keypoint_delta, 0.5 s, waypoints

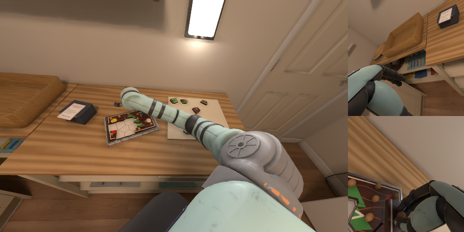R -136 489 466, 0 100 0, 19 0 98, 8, tips 12 30 104, 19 50 104, 5 51 105. L -519 275 -130, 0 100 0, 67 0 -74, 81, tips 13 10 103, 18 -89 104, 3 -90 105. Base. Head -42 42. Camera 578, 7 73 68, 100 -9 0

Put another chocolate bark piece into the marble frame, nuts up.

R370506445503501508499501493t500507498i499497499m500495498 L500500500 B500500500 E500500
